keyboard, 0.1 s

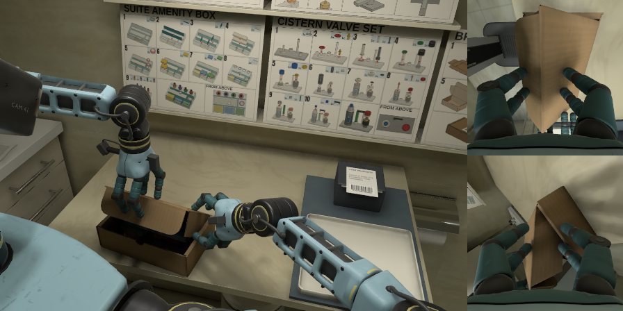R -52 597 646, -61 57 55, 8 73 -68, 46, tips 19 -31 131, 19 31 131, -19 30 131, -19 -30 131. L -186 548 655, -1 100 -4, 37 4 93, 52, tips 19 34 131, 19 -34 131, -19 -34 131, -19 33 131. Base. Camera 690, 1 55 84, 100 -2 0

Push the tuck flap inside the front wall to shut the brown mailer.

L> f6 w1 i2 l1 z2
